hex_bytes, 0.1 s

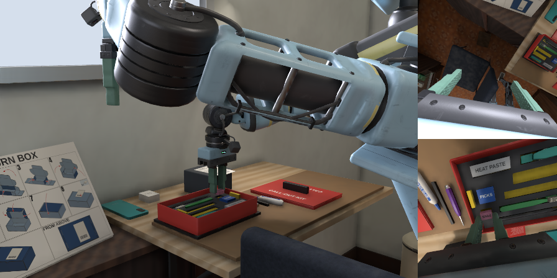R 22 366 1189, 0 100 0, -70 0 -71, 23. L -122 62 741, -1 100 0, 51 0 86, 110. Base. Camera 438, 0 19 98, 100 1 0

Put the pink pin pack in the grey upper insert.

80180181C800800800CFA800800800800800800000800800800
